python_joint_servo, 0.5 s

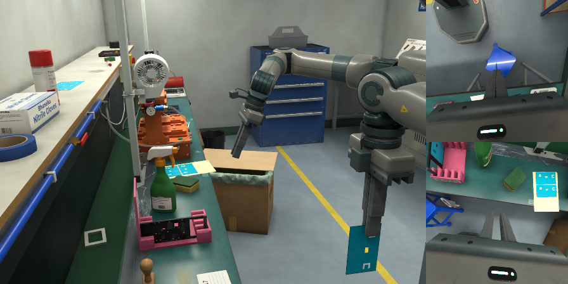R joints 96 63 -99 128 70 -77 70, 562 -316 150, 37 -1 -93, -2 -100 0, 17. L joints 87 66 -69 130 102 -105 -114, 440 336 237, 0 0 -100, 0 100 0, 0. Torso joints 627. Base. Camera 806 906 632, -13 -93 -33, -99 15 -3
right.servo_j([1.670, 1.097, -1.721, 2.238, 1.215, -1.350, 1.213])
right.gripper.move(0.017)
left.servo_j([1.525, 1.148, -1.201, 2.269, 1.773, -1.833, -1.994])
left.gripper.move(0.000)
torso.move(0.627)
base.move(0.000, 0.000, 0.000)

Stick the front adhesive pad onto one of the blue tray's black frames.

right.servo_j([1.679, 1.386, -1.708, 2.118, 1.328, -1.287, 0.790])
right.gripper.move(0.020)
left.servo_j([1.521, 1.148, -1.203, 2.270, 1.767, -1.830, -1.995])
torso.move(0.630)
